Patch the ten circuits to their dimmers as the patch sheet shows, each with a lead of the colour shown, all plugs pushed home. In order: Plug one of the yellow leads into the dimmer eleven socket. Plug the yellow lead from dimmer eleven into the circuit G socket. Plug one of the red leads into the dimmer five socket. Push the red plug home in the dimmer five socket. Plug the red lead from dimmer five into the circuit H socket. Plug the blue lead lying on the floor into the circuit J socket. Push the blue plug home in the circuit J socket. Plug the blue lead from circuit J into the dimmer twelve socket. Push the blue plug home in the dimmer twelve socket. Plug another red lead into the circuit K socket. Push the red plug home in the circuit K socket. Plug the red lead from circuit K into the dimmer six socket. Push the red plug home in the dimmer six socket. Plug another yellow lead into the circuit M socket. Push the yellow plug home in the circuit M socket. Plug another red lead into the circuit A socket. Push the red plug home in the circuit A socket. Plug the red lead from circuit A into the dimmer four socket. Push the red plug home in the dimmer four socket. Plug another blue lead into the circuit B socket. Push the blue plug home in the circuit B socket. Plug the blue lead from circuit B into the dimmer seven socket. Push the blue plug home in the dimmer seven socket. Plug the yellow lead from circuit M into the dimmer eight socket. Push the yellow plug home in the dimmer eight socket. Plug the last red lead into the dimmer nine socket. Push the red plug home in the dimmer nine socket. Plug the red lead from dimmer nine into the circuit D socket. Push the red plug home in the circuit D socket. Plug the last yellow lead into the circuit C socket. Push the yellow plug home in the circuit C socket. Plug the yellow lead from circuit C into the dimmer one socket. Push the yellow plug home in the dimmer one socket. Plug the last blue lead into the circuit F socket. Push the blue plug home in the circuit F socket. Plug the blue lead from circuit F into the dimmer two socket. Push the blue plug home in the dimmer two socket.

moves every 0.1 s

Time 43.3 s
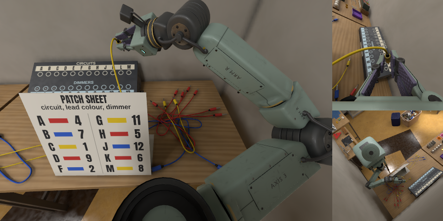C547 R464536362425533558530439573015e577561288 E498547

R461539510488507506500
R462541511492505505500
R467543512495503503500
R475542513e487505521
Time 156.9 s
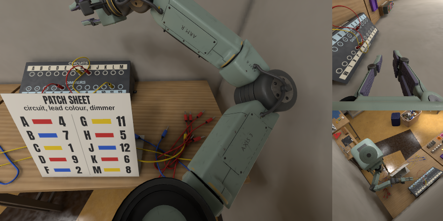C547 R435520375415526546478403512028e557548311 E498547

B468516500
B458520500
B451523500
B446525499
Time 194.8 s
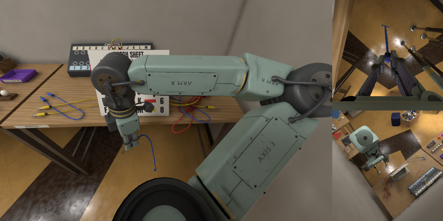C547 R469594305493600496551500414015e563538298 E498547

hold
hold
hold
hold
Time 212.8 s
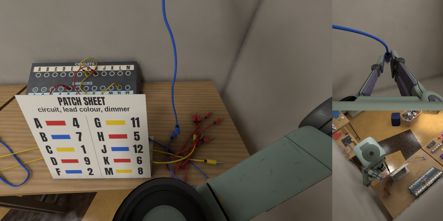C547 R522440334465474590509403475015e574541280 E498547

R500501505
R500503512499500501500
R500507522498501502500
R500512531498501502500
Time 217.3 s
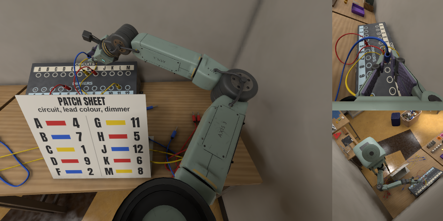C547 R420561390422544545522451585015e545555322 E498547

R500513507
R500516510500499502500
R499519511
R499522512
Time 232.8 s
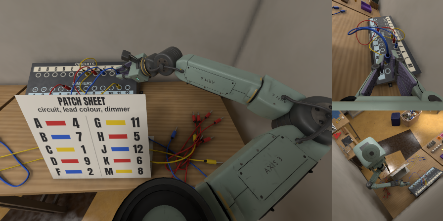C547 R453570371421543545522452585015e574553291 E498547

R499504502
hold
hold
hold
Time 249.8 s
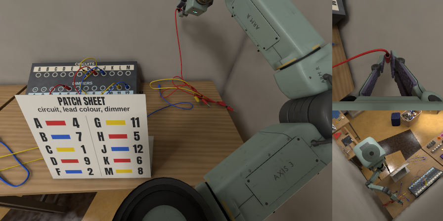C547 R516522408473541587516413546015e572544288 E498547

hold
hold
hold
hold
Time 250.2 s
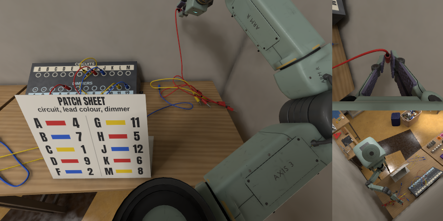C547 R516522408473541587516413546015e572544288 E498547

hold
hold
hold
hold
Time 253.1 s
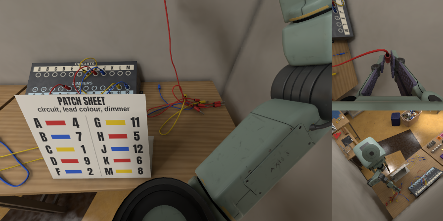C547 R502485380473542587517413547015e562531293 E498547

hold
hold
R501497500
R502494500
R502488500501500500500
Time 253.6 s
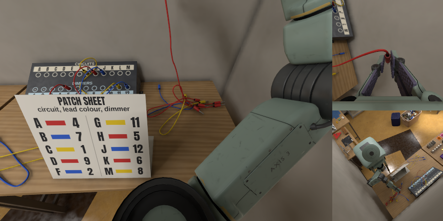C547 R503483380474542587517413547015e561530293 E498547

R503483500503501499500
R505477500508502497500e496497503
R507473500512502496500e497503508
R508472501513501496500e499503505
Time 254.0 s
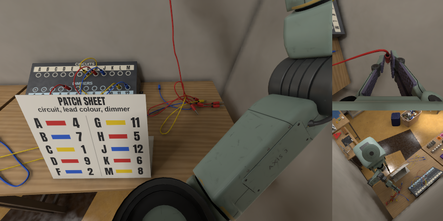C547 R505474380477533591514408537015e559529294 E498547

R508471501514500496500
R507470500515499496500
R507471500515497497500
R507472500517496497500
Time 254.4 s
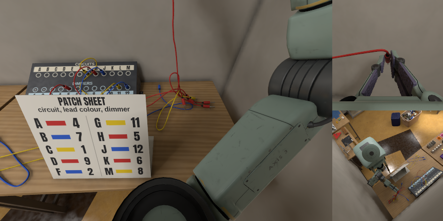C547 R508463380477517596508402520015e560530294 E498547

R508472501518497497500
R507473500516498498500
R505474499512498499500
R504479500507499499500
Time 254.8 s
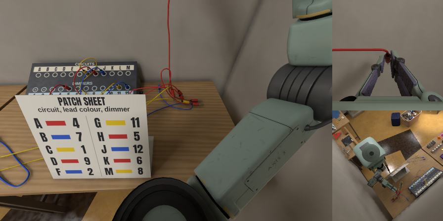C547 R511451380473495596503400496015e562533295 E498547

R504483501
R502489500501500500500
R501493500
R501496500
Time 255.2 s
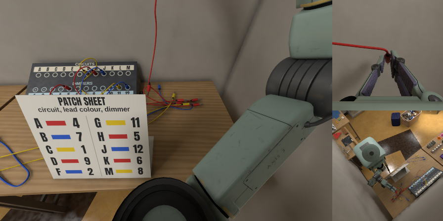C547 R512444380472491596502400492015e560530295 E498547

hold
hold
hold
hold
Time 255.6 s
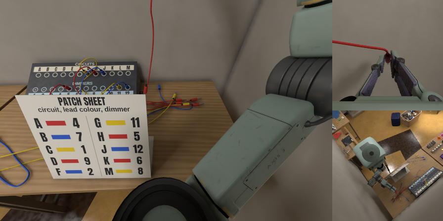C547 R512444380472491596502400492015e560530295 E498547

hold
hold
hold
hold
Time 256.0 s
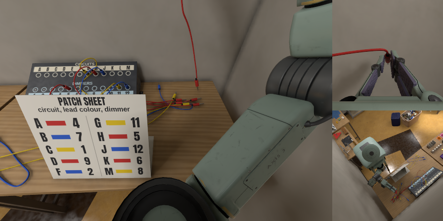C547 R512444380472491596502400492015e560530295 E498547

hold
hold
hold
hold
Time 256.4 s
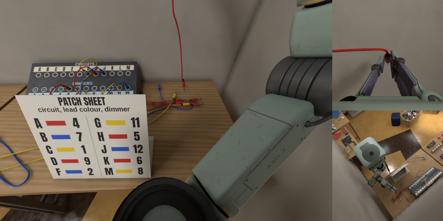C547 R512444380472491596502400492015e560530295 E498547

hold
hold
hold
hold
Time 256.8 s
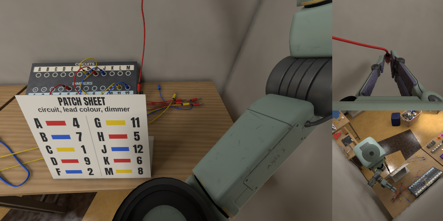C547 R512444380472491596502400492015e560530295 E498547

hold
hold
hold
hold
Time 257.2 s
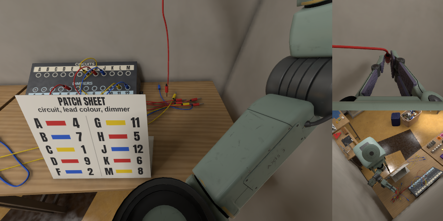C547 R512444380472491596502400492015e560530295 E498547

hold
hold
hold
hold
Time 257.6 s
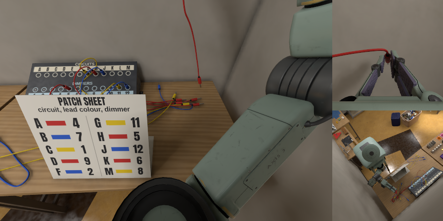C547 R512444380472491596502400492015e560530295 E498547

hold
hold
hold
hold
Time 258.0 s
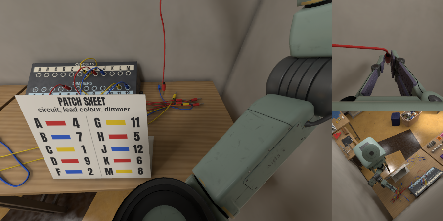C547 R512444380472491596502400492015e560530295 E498547

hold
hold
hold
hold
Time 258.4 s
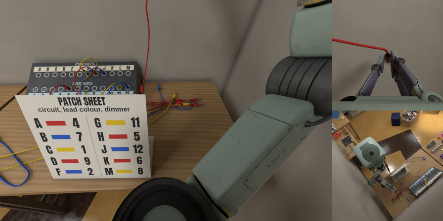C547 R512444380472491596502400492015e560530295 E498547

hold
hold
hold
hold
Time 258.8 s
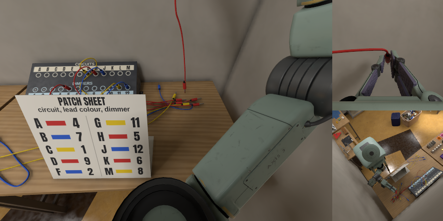C547 R512444380472491596502400492015e560530295 E498547

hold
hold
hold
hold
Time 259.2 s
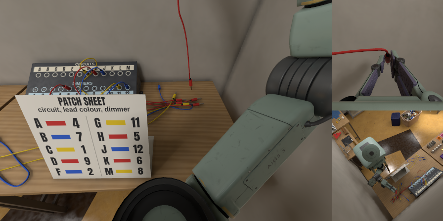C547 R512444380472491596502400492015e560530295 E498547

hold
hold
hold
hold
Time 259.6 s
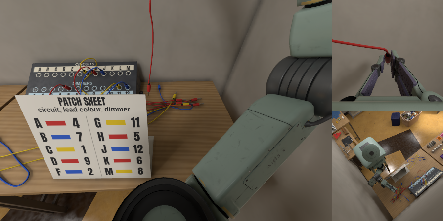C547 R512444380472491596502400492015e560530295 E498547

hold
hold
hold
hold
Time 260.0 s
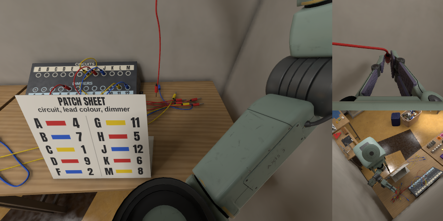C547 R512444380472491596502400492015e560530295 E498547

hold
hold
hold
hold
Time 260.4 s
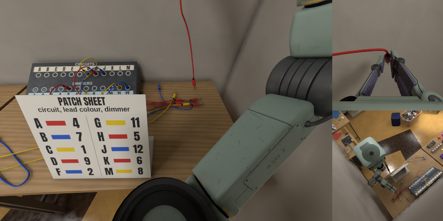C547 R512444380472491596502400492015e560530295 E498547

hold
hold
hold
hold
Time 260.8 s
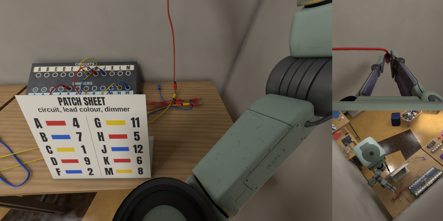C547 R512444380472491596502400492015e560530295 E498547

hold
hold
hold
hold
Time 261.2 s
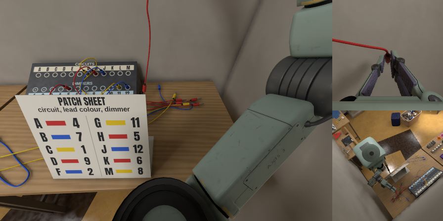C547 R512444380472491596502400492015e560530295 E498547

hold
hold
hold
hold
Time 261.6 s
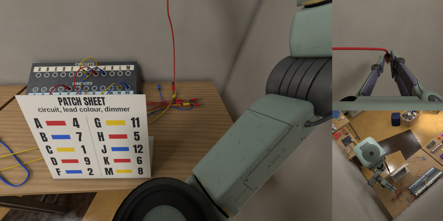C547 R512444380472491596502400492015e560530295 E498547

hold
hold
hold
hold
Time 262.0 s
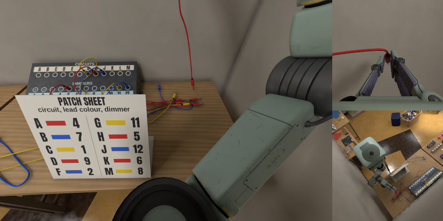C547 R512444380472491596502400492015e560530295 E498547

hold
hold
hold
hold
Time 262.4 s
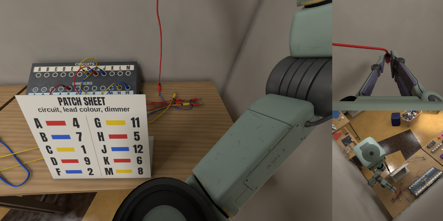C547 R512444380472491596502400492015e560530295 E498547

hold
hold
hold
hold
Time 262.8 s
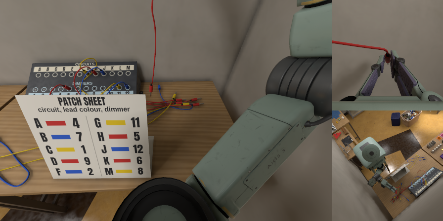C547 R512444380472491596502400492015e560530295 E498547

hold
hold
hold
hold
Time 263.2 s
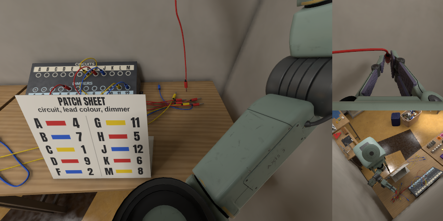C547 R512444380472491596502400492015e560530295 E498547

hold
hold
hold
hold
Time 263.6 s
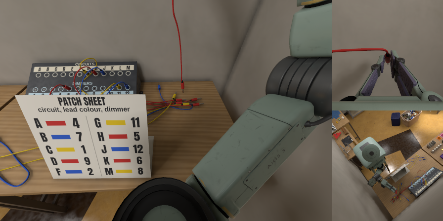C547 R512444380472491596502400492015e560530295 E498547

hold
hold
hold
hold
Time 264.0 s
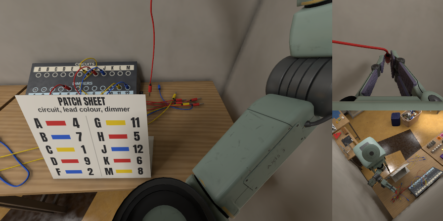C547 R512444380472491596502400492015e560530295 E498547

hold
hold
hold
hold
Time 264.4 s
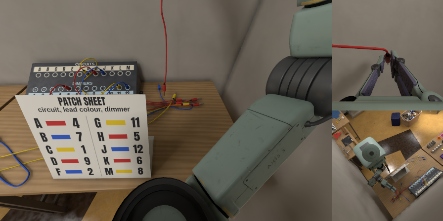C547 R512444380472491596502400492015e560530295 E498547

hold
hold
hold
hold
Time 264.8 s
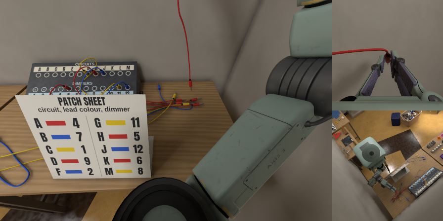C547 R512444380472491596502400492015e560530295 E498547

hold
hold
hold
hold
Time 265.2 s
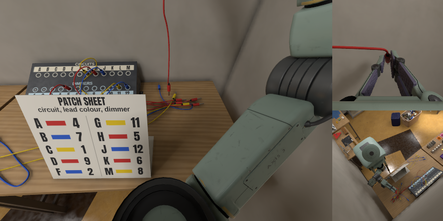C547 R512444380472491596502400492015e560530295 E498547

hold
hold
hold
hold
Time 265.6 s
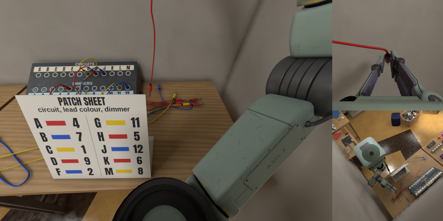C547 R512444380472491596502400492015e560530295 E498547

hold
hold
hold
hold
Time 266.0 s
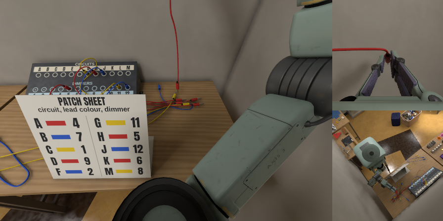C547 R512444380472491596502400492015e560530295 E498547

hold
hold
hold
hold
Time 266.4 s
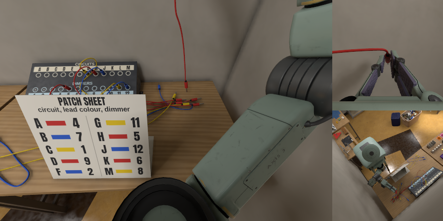C547 R512444380472491596502400492015e560530295 E498547

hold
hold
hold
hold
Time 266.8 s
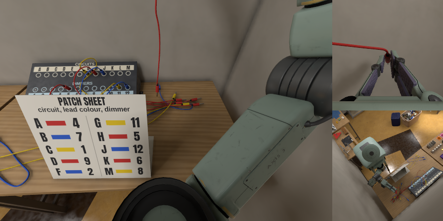C547 R512444380472491596502400492015e560530295 E498547

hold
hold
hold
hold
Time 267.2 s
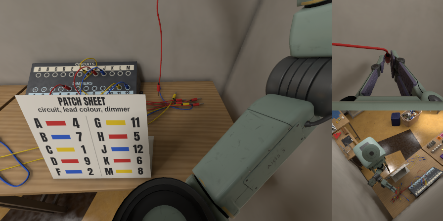C547 R512444380472491596502400492015e560530295 E498547

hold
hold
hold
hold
